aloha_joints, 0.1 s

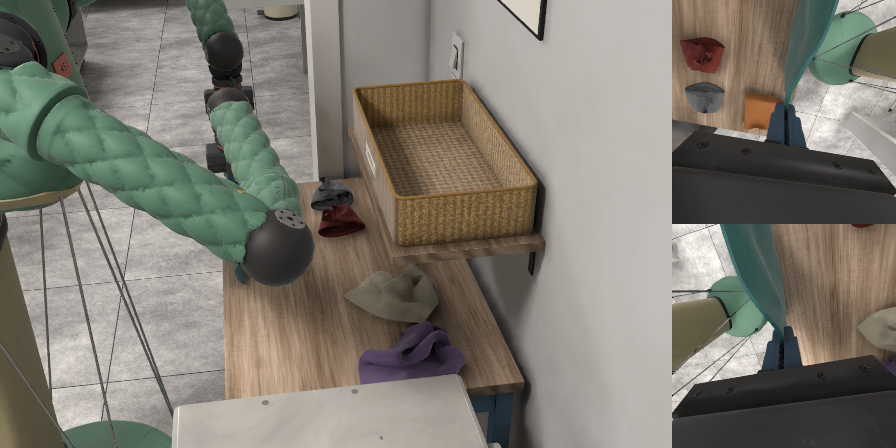R joints 64 31 -91 133 63 -88 10, 450 36 1005, -1 11 -99, 100 1 -1, 3. L joints 94 67 -120 143 70 -66 -11, 448 250 1035, 1 -12 -99, -100 -1 0, 3. Torso joints 856. Base. Camera 495 -1550 1871, 9 85 -52, 99 -12 -3
[1.641, 1.174, -2.100, 2.496, 1.218, -1.158, -0.192, 0.02, 1.118, 0.536, -1.590, 2.313, 1.092, -1.535, 0.182, 0.03, 0.856, 0.000, 0.000, 0.000]

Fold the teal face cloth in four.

[1.639, 1.151, -2.122, 2.473, 1.202, -1.143, -0.186, 0.00, 1.108, 0.536, -1.601, 2.288, 1.076, -1.520, 0.160, 0.00, 0.857, 0.000, 0.000, 0.000]
